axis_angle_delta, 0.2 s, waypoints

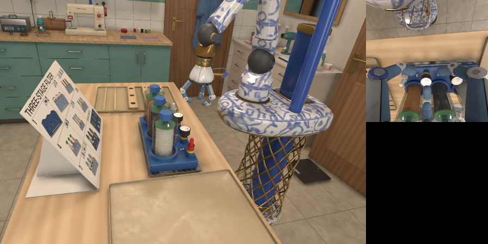R 368 104 157, 1 0 -100, 56 83 0, 46, tips 0 -31 132, 26 15 132, -27 15 132. Base. Camera 694 920 552, -28 -83 -49, -96 27 9

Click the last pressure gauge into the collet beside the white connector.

position: -1.9 0.3 0.7; rotation: -0.21 0.98 0.05 0.6; gripper: 4.7; thumb: 0.0 0.0 0.0; index: 0.1 0.0 0.1; middle: 0.0 0.0 0.0
base: 0.0 0.0 0.0
